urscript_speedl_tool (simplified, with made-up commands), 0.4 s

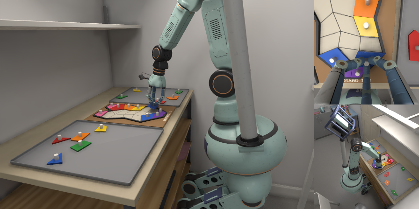R -30 346 1047, -20 98 2, 75 14 65, 8, tips 0 -12 145, 10 6 146, -10 6 146. Base. Camera 404, -1 33 95, 100 4 0

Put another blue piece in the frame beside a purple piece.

speedl(in_tool([-0.003, 0.000, 0.011, -0.01, -0.02, 0.02]), a=5)
rq_move(255)
set_thumb([0.000, 0.000, 0.000])
set_index([0.000, 0.000, 0.000])
set_middle([0.000, 0.000, 0.000])
set_base([0.000, 0.000, 0.000])
